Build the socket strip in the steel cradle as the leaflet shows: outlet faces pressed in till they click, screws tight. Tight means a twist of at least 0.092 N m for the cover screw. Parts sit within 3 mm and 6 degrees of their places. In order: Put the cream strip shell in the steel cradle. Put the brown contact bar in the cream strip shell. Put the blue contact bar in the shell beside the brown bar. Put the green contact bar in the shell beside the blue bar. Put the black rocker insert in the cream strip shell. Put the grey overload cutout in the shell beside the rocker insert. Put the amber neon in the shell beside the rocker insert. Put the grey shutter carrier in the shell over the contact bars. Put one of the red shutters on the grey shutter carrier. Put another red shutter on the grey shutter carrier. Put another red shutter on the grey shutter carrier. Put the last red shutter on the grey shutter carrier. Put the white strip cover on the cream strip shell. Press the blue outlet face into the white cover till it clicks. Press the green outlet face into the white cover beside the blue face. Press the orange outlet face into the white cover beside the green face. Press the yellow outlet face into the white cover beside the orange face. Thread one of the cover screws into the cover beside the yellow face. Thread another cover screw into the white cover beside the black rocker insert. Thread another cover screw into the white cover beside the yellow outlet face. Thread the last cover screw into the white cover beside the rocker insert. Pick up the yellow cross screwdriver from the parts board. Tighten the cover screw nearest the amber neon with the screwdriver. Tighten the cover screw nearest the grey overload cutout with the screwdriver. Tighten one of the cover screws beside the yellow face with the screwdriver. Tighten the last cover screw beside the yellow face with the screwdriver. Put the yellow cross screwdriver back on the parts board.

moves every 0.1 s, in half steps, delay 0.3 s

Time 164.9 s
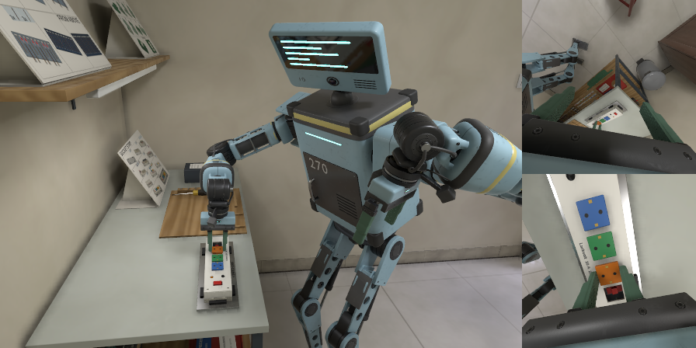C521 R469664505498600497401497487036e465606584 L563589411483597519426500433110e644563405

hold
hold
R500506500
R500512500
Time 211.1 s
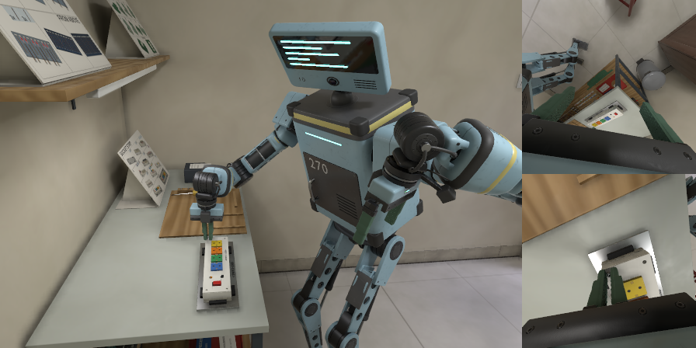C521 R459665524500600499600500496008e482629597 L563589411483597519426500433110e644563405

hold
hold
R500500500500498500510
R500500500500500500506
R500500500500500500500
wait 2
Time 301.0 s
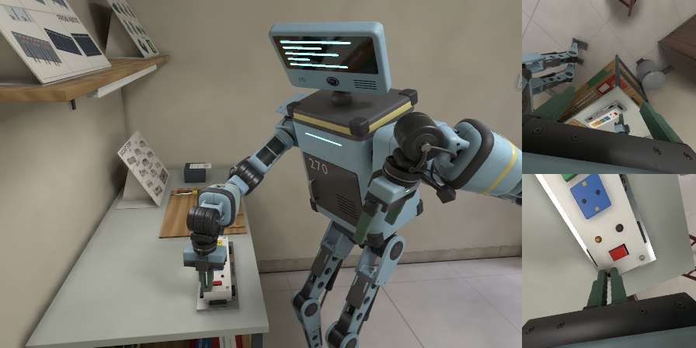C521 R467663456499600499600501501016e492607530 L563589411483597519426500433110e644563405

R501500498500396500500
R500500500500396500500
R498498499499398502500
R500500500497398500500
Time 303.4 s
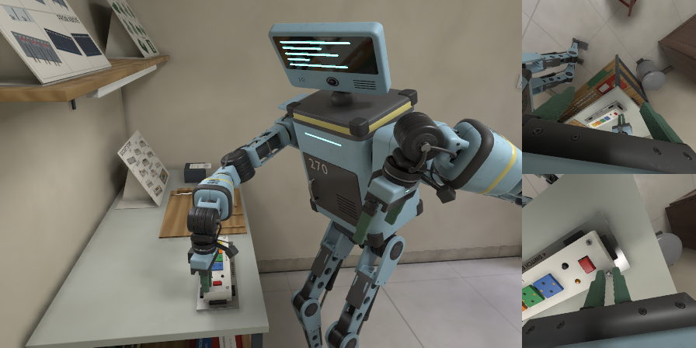C521 R467663456499600499504499400014e485597531 L563589411483597519426500433110e644563405

R500498500500398500500
R500498500499412502500
R500500500500486500500e503506503
R500502500500568500486
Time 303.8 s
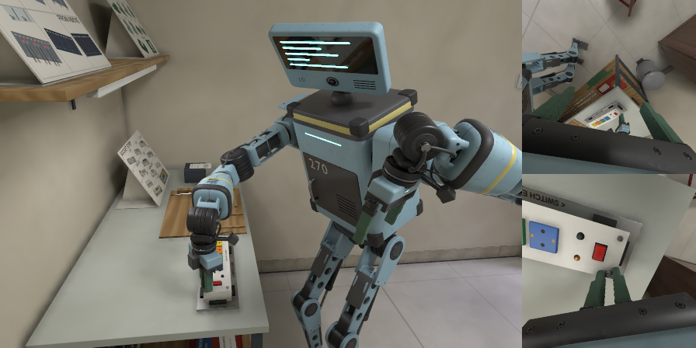C521 R467663456500600499574500432014e485595531 L563589411483597519426500433110e644563405

R501502498500604500500
R500500500501608498500
R500500500501608498500
R500500500502610501500
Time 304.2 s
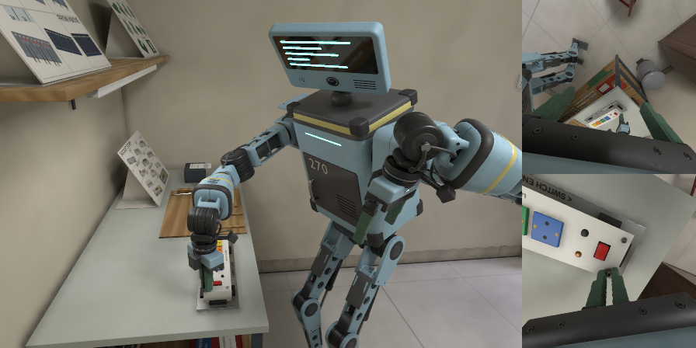C521 R467663456499600499551499414008e485597531 L563589411483597519426500433110e644563405

R500500500502610501500
R500500500500608500500
R500500500500608500500
R500500500500608500500
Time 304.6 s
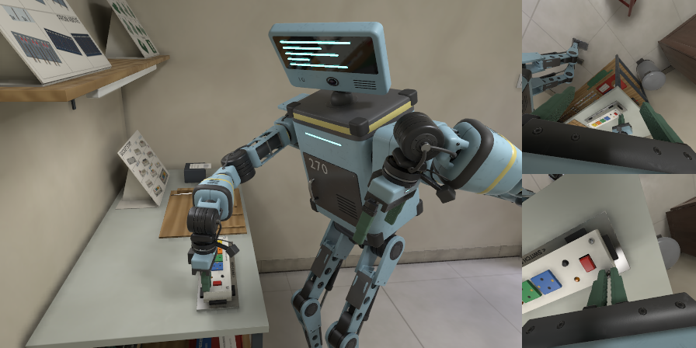C521 R467663456499600499470499405008e486597531 L563589411483597519426500433110e644563405

R500500500500608500500
R500500500500610500500e508512499
R500500500500610500500
R500500500500608500500
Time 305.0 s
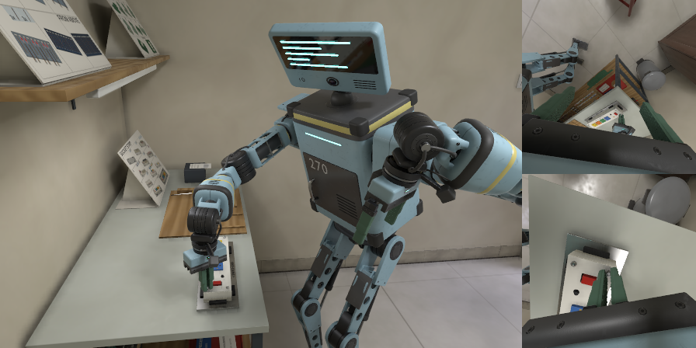C521 R467663456499600499409499457008e486599531 L563589411483597519426500433110e644563405

R498500499501608498500
R498500499501608498500
R498502499500608500500
R497502500502610501500
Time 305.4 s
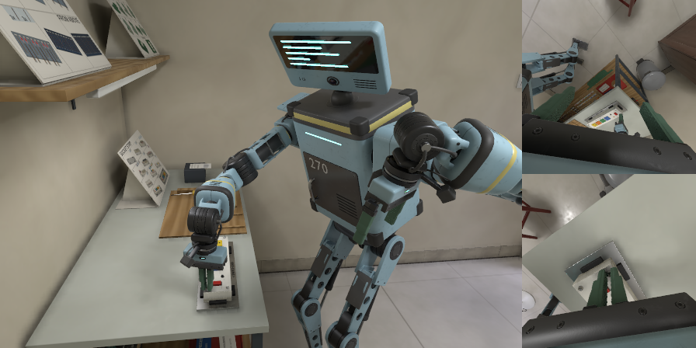C521 R467663456500600499408500539008e488600531 L563589411483597519426500433110e644563405

R497500500502610501500
R497500500502608501500
R497502500500608500500
R497502500500610500500e507514501
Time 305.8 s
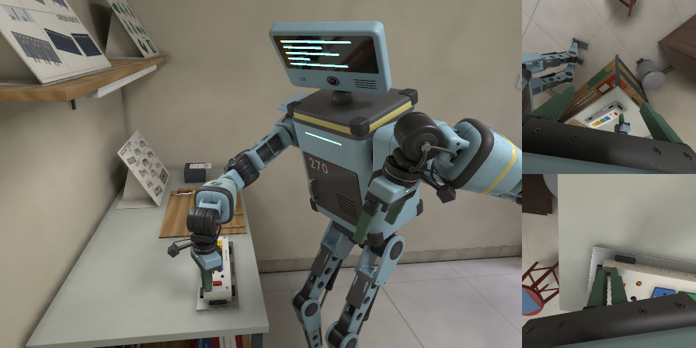C521 R468663456500600499467501594008e489602530 L563589411483597519426500433110e644563405

R497502500502610501500
R497502500502608501500
R497502503502608501500
R497502503500610500500
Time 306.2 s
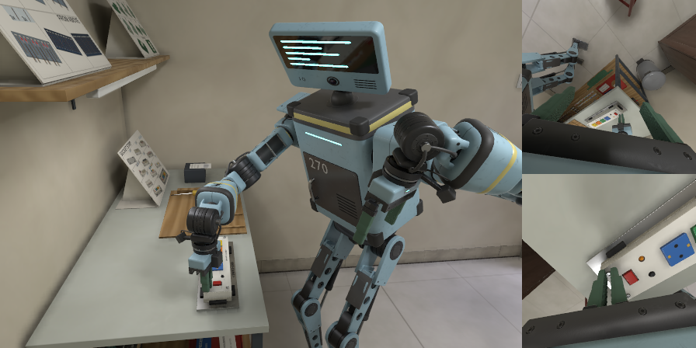C521 R468664455500600499548501588008e490604530 L563589411483597519426500433110e644563405

R499502502501608498500
R499502502503600500500
R499502502502562501500
R499502502500522500500
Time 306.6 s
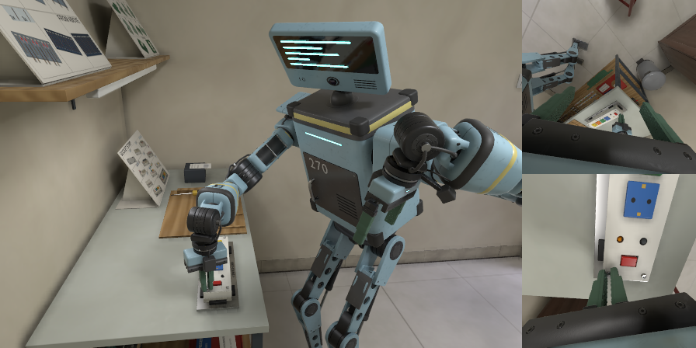C521 R467664455500600498597501523008e491606530 L563589411483597519426500433110e644563405

hold
hold
R499500502500456500510
R499500502500412500506
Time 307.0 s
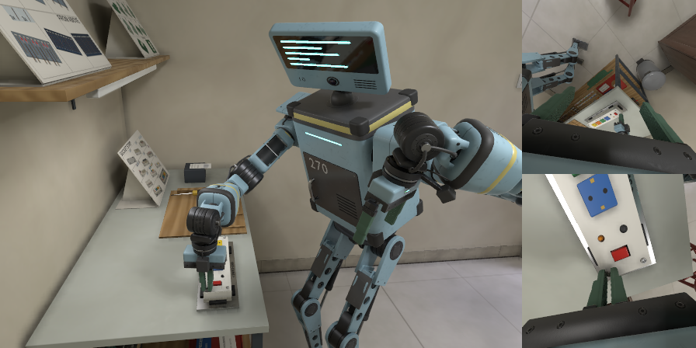C521 R467664455499600499600501495008e492606530 L563589411483597519426500433110e644563405

R499500502500398500500
R501500498500398500500
R501500498500398500500
R500498500498398499500
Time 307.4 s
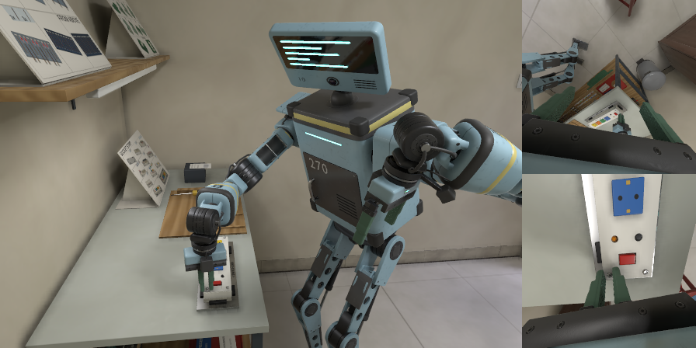C521 R467664456500600499589501546014e490605530 L563589411483597519426500433110e644563405

R500500500498400499500e495500503
R500500500499400502500
R500500500499398502500
R498498499500398500500
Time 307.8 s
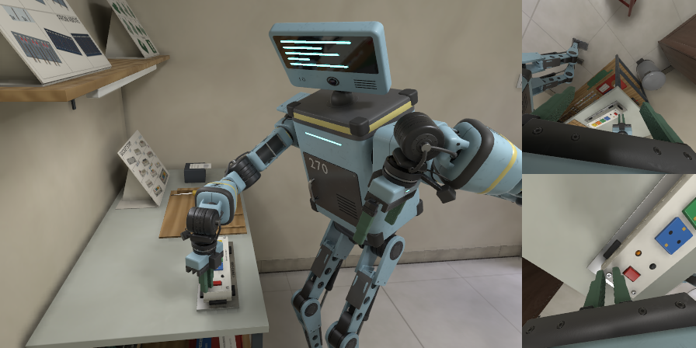C521 R467664456500600499531501595014e489603530 L563589411483597519426500433110e644563405

R500500500500398500500
R501500498498398499500
R500500500498400499500
R500498500500400500500
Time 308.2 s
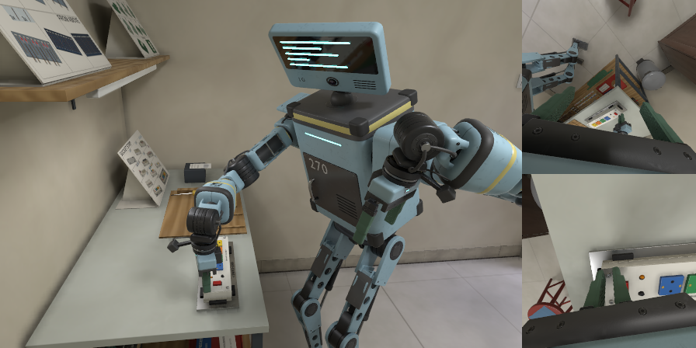C521 R467664456499600499455500589014e488602531 L563589411483597519426500433110e644563405

R500500500500398500500
R501500498500398500500
R500500500498398499500
R500498500498398499500
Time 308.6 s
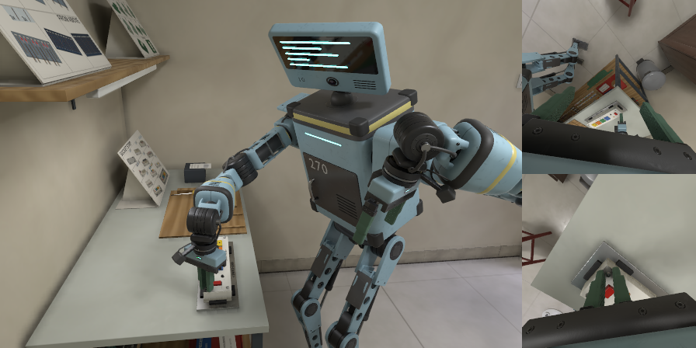C521 R467664456499600499405500532014e487600531 L563589411483597519426500433110e644563405

R500500500499400502500
R500500500499400502500e502500501
R499500502500398500500
R500500500501398498500
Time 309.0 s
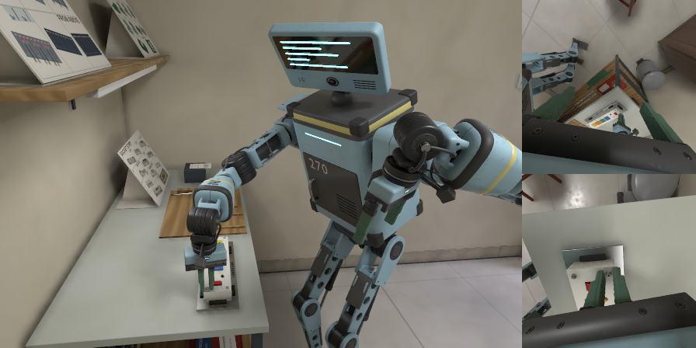C521 R467664456499600499410499456014e486598531 L563589411483597519426500433110e644563405

R500502500500398500500
R500500500498398499500
R500500500498400499500
R500498500500400500500
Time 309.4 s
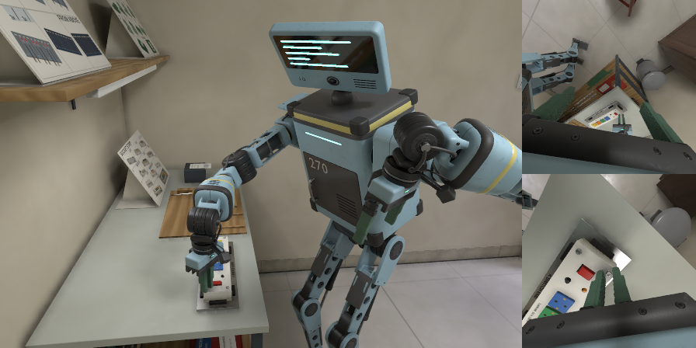C521 R467664456499600499467499406014e486598531 L563589411483597519426500433110e644563405

R500498500500398500500
R500500500500398500500
R500502500499398502500
R500500500500414500500
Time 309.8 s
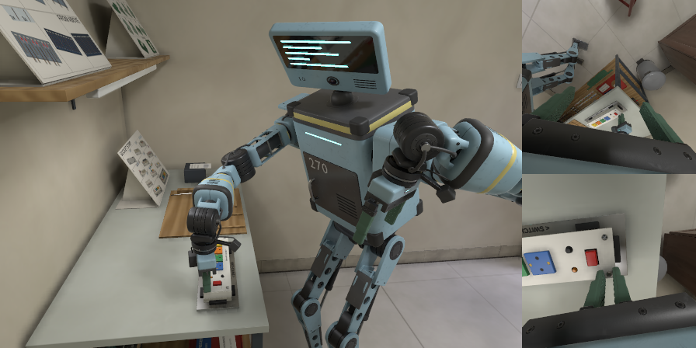C521 R467663456500600499543499410014e486596530 L563589411483597519426500433110e644563405

R500498500500488500500
R500500500500568500486
R500502500500604500500
R500500500500608500500e502512501
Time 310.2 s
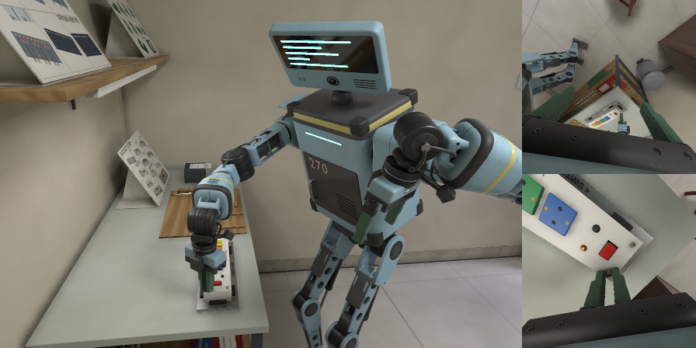C521 R467663456499600499580500440014e485595530 L563589411483597519426500433110e644563405

R500500500500608500500
R500500500501610498500
R500500500501610498500
R500500500500608500500
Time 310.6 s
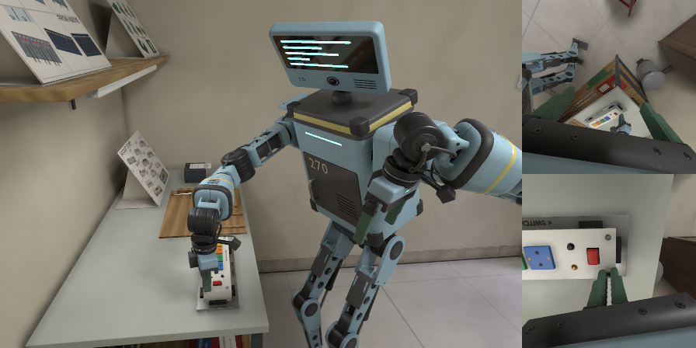C521 R467664456499600499512499401008e486597531 L563589411483597519426500433110e644563405

R500500500502608501500
R500500500502608501500
R500500500500608500500
R500500500500610500500
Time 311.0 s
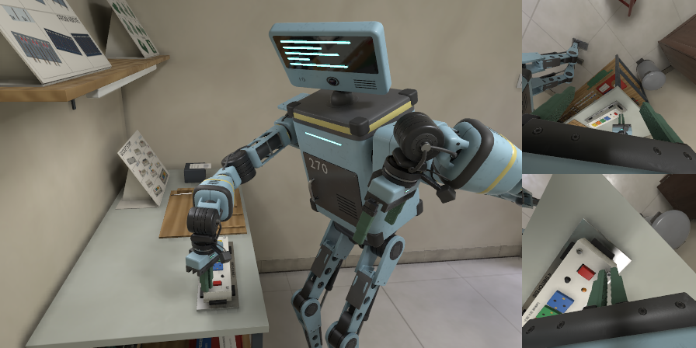C521 R467664456499600499435499424008e486598531 L563589411483597519426500433110e644563405

R500500500500610500500
R500500500500608500500e506512499
R500500500500608500500
R500500500500608500500
